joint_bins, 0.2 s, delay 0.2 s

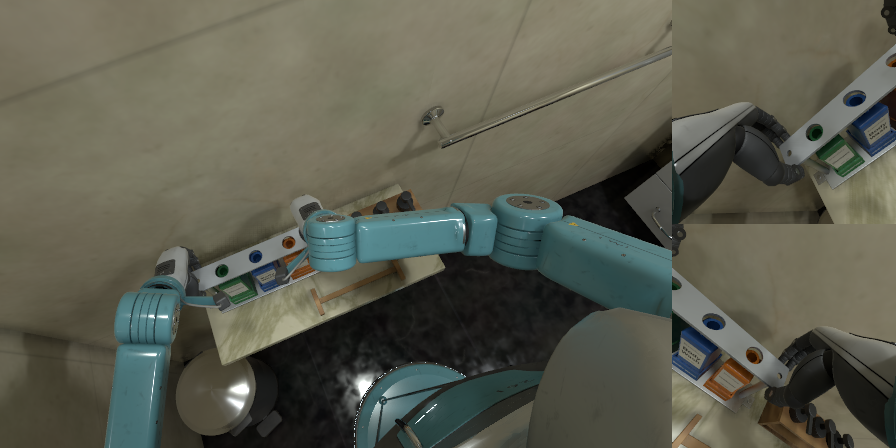R joints 57 -4 -70 82 11 -93 72, 498 72 150, 2 0 -100, 100 -6 2, 39, tips 15 20 124, 22 74 125, 4 75 125. L joints 28 46 -25 108 35 -72 28, 512 304 151, 2 0 -100, -100 6 -2, 40, tips 15 -17 125, 21 -72 126, 4 -72 126. Torso joints 375. Base. Camera 192 111 859, 39 -11 -92, -44 -90 -7

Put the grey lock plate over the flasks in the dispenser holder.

128 127 129 126 130 129 127 65 128 128 128 128 128 128 128 128 128 128 128 128 128 128 128 128 66 128 128 128 128 128 128 128 128 128 128 128 128 128
